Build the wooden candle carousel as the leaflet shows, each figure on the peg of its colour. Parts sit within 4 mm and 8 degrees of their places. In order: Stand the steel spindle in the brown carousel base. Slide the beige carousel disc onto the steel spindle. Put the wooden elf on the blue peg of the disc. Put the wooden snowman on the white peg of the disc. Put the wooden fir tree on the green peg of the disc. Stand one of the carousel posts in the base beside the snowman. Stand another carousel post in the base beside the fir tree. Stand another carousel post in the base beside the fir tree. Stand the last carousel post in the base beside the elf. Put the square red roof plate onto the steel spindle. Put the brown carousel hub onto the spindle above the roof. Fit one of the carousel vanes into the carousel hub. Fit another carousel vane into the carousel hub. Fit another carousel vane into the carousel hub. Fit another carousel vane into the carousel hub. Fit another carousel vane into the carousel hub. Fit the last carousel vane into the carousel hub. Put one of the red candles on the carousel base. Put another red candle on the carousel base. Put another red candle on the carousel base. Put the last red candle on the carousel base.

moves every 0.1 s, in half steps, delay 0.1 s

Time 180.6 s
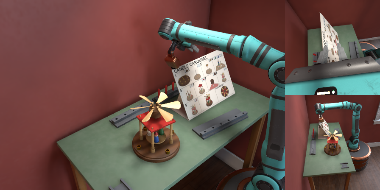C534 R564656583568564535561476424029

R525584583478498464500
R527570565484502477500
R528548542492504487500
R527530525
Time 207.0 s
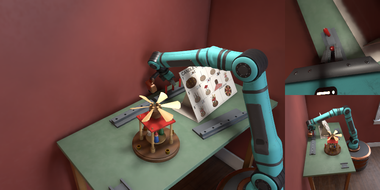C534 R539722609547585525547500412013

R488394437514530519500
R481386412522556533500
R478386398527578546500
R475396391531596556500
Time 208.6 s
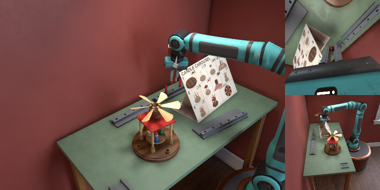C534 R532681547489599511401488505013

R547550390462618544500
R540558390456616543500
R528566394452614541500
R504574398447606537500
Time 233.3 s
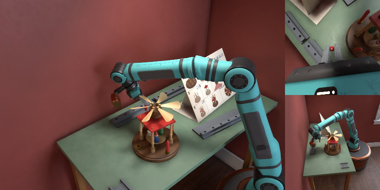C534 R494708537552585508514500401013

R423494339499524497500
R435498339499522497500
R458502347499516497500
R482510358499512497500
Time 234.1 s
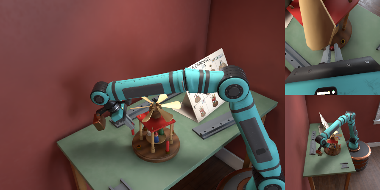C534 R481710491556583498497500400013

R528528454
R515526476
R508518491
hold
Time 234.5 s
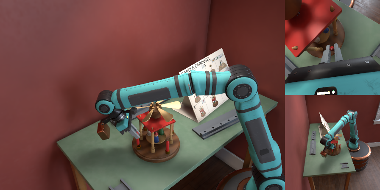C534 R486715481555583498496500400013

hold
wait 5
R503496502
hold
hold
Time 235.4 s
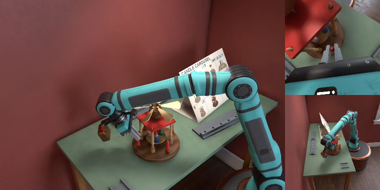C534 R486716481555583498496500400013

hold
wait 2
R503496499503500507500
R504494500502500511500
R506492499505500515500
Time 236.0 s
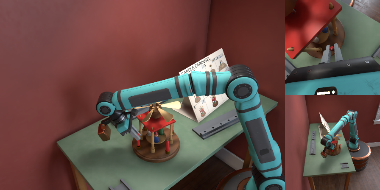C534 R486716481554584498496500400013

R506492499503500514500
R503494499502500511500
R503496499
hold
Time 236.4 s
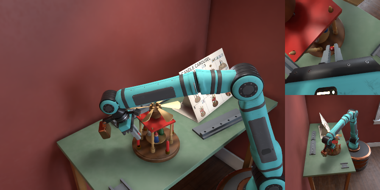C534 R486715481548587499496502400013

hold
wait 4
R503502499
R504510500
R504518500
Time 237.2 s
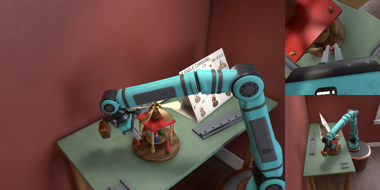C534 R486715481548588500496502400013

R503524502
R502526501
R502524501
hold
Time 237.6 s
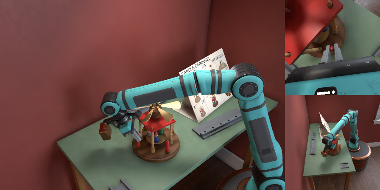C534 R487718481548588499496502400013

hold
R503518499
hold
hold
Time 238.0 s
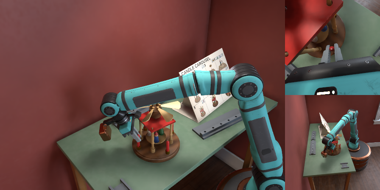C534 R487719481548588500496502400013

R503508499
R504500500
R504490500
R504480500
R504474500
R503472499
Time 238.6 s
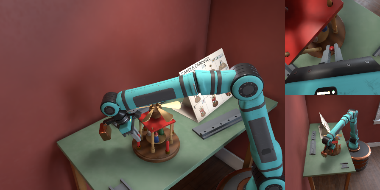C534 R487718481548588499496502400013

hold
hold
hold
hold
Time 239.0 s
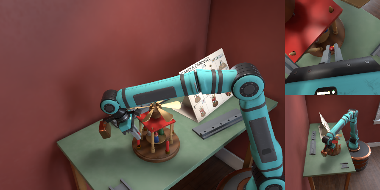C534 R487716481548588500496502400013

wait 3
R503500499494500501500
R501502498492500502500
R501504498488500504500
R501504498488500504500
hold
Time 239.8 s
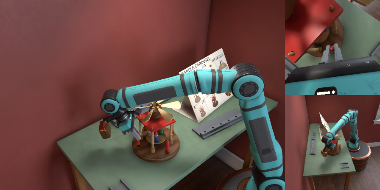C534 R486716481547588497496498400013

R503500499494500501500
hold
hold
hold
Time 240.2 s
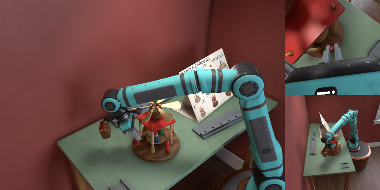C534 R486717481546588493496494400013

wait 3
R501500498499500502500
R501502498498500503500
R501506498497500505500
R500510500
R502512501
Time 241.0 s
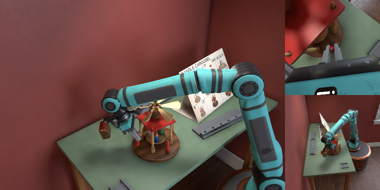C534 R486717481545589492496493400013

R502512501
hold
hold
hold
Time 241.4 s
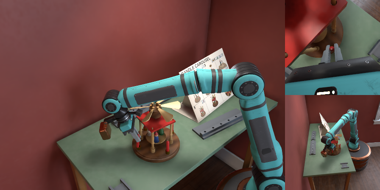C534 R486719481544589491496492400013

R503496499
R503490499
R503484499
R503480499
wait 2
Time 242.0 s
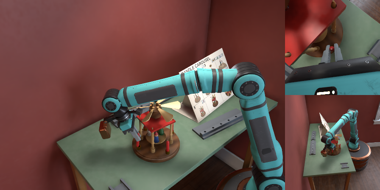C534 R486717481544589492496492400013

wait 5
R503500499
R504502500503500499500
R504506500504500498500
R503508502
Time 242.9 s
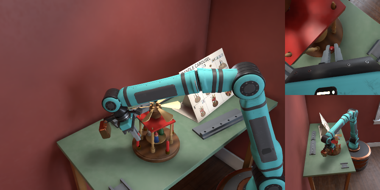C534 R486717481545589492496493400013

R502510501
R502510501
R503506499
hold
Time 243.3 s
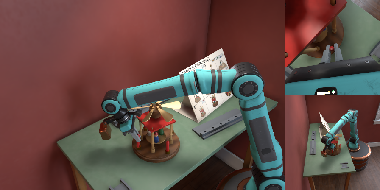C534 R486719481545589493496494400013

hold
R503496499
R503488499
R503484499
R503480499
hold
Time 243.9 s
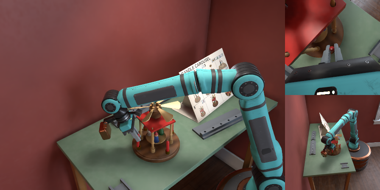C534 R486718481545589493496494400013

hold
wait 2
R503498499501500498500
R504498500504500498500
R503500502506500494500
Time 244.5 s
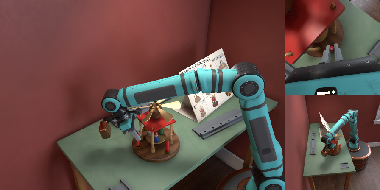C534 R486717481545589493496494400013

R503502502509500494500
R503502502509500494500
R502502501506500494500
hold
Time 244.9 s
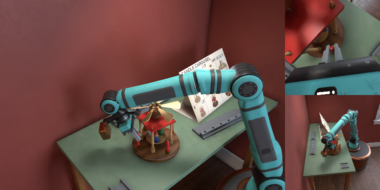C534 R486718481548588496496498400013

R503498499
hold
hold
hold
hold
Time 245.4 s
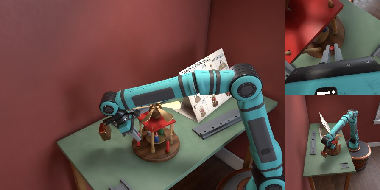C534 R486718481550587498496499400013

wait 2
R502500501
R502504501
R502508501
R502512501
R503516499
R503520499
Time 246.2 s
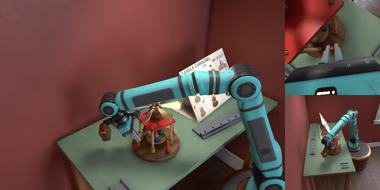C534 R486719481550587498496499400013

R503526499
R503530499
R503526499500500500500
R503520499
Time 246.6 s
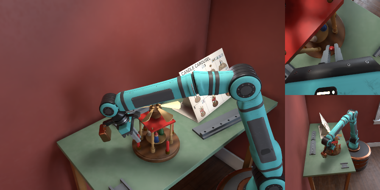C534 R486720481550587498496500400013

hold
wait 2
R504506500
R504498500
hold
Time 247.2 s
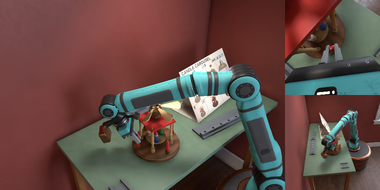C534 R486721481550586498496500400013

R506496499
hold
hold
R504498500
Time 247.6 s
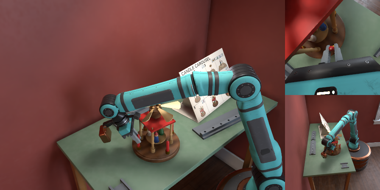C534 R486721481550587498496500400013

R503500499
R503504499
R503504499
R503504499
hold
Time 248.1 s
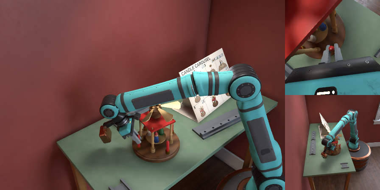C534 R487722481550587498496500400013

hold
hold
R503504499
R503510499
R503514499
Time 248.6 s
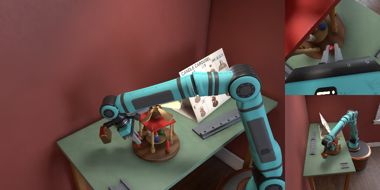C534 R487723481550587498496500400013

R502512501
hold
hold
hold
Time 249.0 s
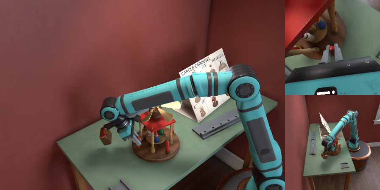C534 R487725481550587498496500400013

R503498499
hold
hold
R503498499500500500513
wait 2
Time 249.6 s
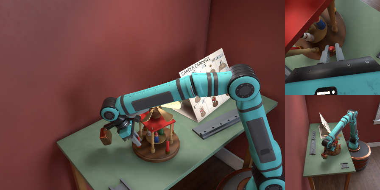C534 R487725481550587498496500400026

hold
R497490501
R490478501
R480456501
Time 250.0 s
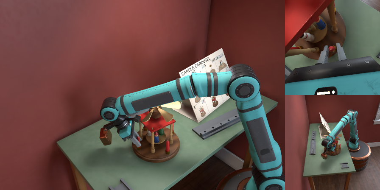C534 R486725481550587498496500400026

R468434501
R454428497500500500522
R441438488
R440460483501500498521
